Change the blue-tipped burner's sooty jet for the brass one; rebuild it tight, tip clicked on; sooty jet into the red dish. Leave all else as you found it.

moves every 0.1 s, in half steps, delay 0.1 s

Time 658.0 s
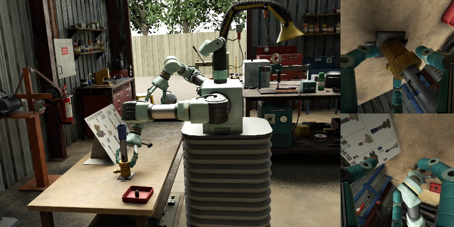C513 R464584691447584490551522417080t500452647i541524646m458524646e528556754 L434648624474582449558471424072t500544646i538478646m462478647e451576588

L498498499
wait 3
Lt500496500i497502500m504502499
L502498497500502500500t500495500i496502500m505503499
L504498498500504500500m505503500
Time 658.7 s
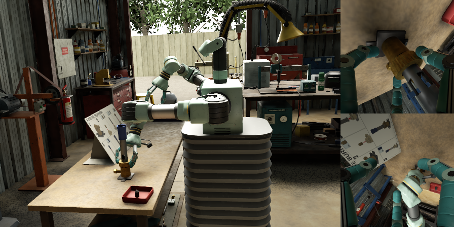C513 R464584691447584490550522417080t500452647i541524646m458524646e528556754 L433648624474582449558471424071t500544646i538479646m462478647e451576588

L504498498500508500500t500501500i496502500
L505496496500518500500t500490498i488507497m513507497
L506496494500530500500t500474492i471517487m530518486
L511498490502552501500t500461483i459523474m543525472
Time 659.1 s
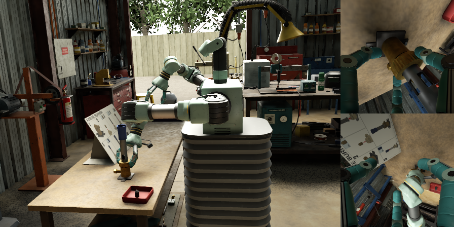C513 R464584691447584490551522417080t500452647i541524646m458524646e528556754 L433648624471582450554471421062t500542646i531482646m467481647e451575587

L515498488502572501500t500464485i471517481m537525476
L516498486500586500500t500471489i488507494m527524484
L514496483500590500500t500478493i496503499m519522490
L512496481500590500500t500485496i503499503m511519495
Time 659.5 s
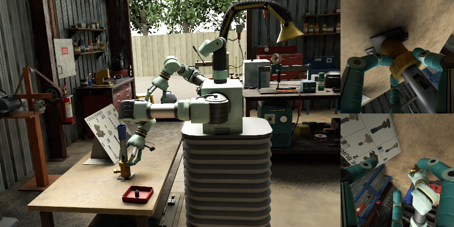C513 R463584691447584490551522417080t500452647i541524646m458524646e528556754 L435648622454582465521472406044t500539646i514492639m473478645e449572580

L510498480499590497500t500491498i509495504m502515498
L506498480498590499500t500494499i512493504m499513499
L502498478498590499500t500496500i511494504m499509500e500486393
L498498477500590500500t500495500i505497502m502509499e505470392
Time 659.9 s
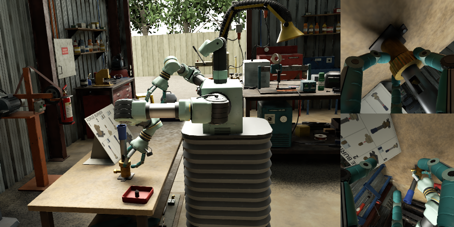C513 R464584691447584490551522417080t500452647i541524646m458524646e528556754 L436648620443582495467471410052t500540646i522488643m469480646e447569565

L493498477500590500500t500489498i496503499m509513496e512470384
L490496479500588500500t500482495i486508494m518518492e518478379
L489498481501588498500i486508493m519519491e526504370
L489498481501590498500t500486496i494503497m515518493e533518374
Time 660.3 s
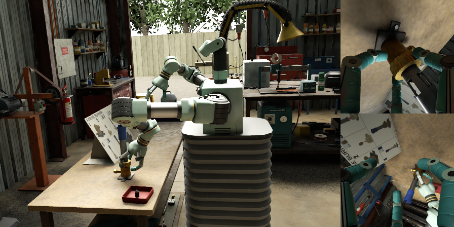C513 R464584691447584490551522417080t500452647i541524646m458524646e528556754 L436648618449582525425471441052t500539646i522488643m468479646e449565545

L486498481501588498500t500490498i505497503m509515496e532512397
L485498486502580501500t500494499i510493505m504513498e525498435
L486498489500570500500t500496499i511494504m502510499
L488500492501560498500t500497500i509495503m501507499
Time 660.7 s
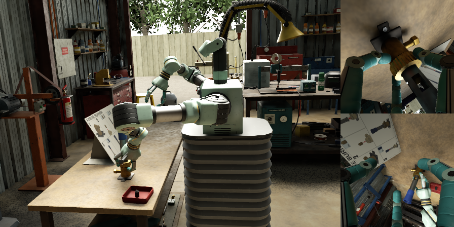C513 R463584691447584490550522417080t500452647i541524646m458524646e528556754 L434648616470582548405471489051t500539646i520488643m468479646e454566526

L487498494501548498500t500495499i504498500m504507498
L489498495501538498500t500490498i495503498m512511496e495448535
L489496498502530501500t500482495i485509493m522516491e494474527
L491496499501528503500t500478494i480512491m529520487
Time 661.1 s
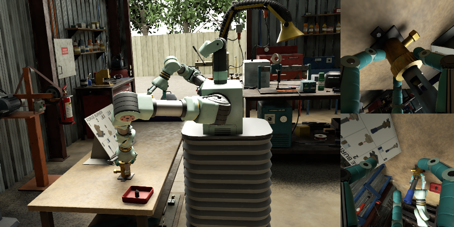C513 R463584691447584490550522417080t500452647i541524646m458524646e528556754 L433649615487582555406472520057t500539646i526485645m465480647e454556529

L492496497501528503500t500482494i487507494m525521488
L494498494500530500500t500484496i497502500m520522492
L492498495500540500500t500491498i505496503m511518496e500582474
L490498496500552500500t500493499i508493504m508515497e498588485
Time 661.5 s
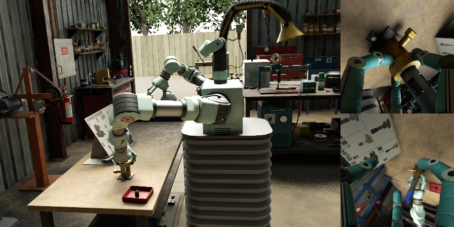C513 R464584691447584490550522417080t500452647i541524646m458524646e528556754 L431648615497582557411471536045t500536646i515492640m468477646e454560528

Re498500499 L487498499500562500500t500495499i509492504m507513498e494590506
L485498502500574500500t500496499i509496503m507510498e485578538
Re497500498 L483498504501582498500t500497500i507498502m507508499e476556570
L484498506501588498500t500498500i505499501m507506499e469532601
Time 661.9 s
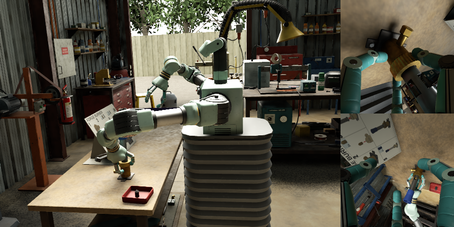C513 R464584691447584490550522417080t500452647i541524646m458524646e528556754 L430648615517582554430471565055t500537646i523485645m464479647e453574527

L487498509501582498500m508507498
L493494507500556500500t500496499i499500500m510507498
L500494504500528500500t500495499i497502499m513508497
Lt500494499i496503499
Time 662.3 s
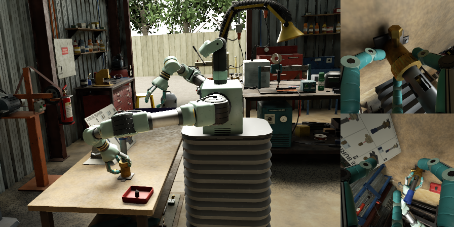C513 R463584691447584490551522417080t500452647i541524646m458524646e528556754 L427649616541582541468471590059t500538647i528484646m464479647e449577543

L502496497t500495499i497502499
Lt500496499i501500500m509508497
Lt500497499i503498501m507507498
L501496498500498500500t500498500i502498501m505504499
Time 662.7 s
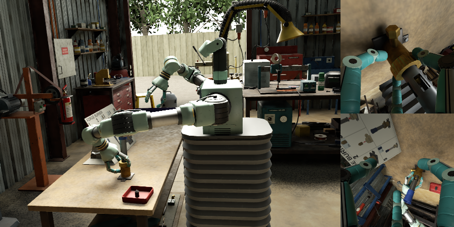C513 R464584691447584490551522417080t500452647i541524646m458524646e528556754 L427648617542582539472471591055t500538647i525486645m466479647e449577545

L502496497500492500500t500499500i499500500m502501500
L503496495500482500500t500501500i499501499m499500500
L511498490498454499500t500502500i500500499m498500500e512494444
L516500486498428499500t500504500i503499500m497500500e524492411
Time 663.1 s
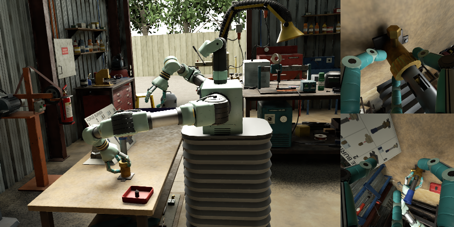C513 R463584691447584490551522417080t500452647i541524646m458524646e528556754 L427648616539582542466471589058t500539647i525485645m465477647e449577543

L520498487500416500500t500505500i505497501m496499500e528486404
L521496490502420501500t500505500i510494502m494499500e526480422
L519496493502424501500i510494501m496500499e520474446
L515494498501432498500t500501500m500501500
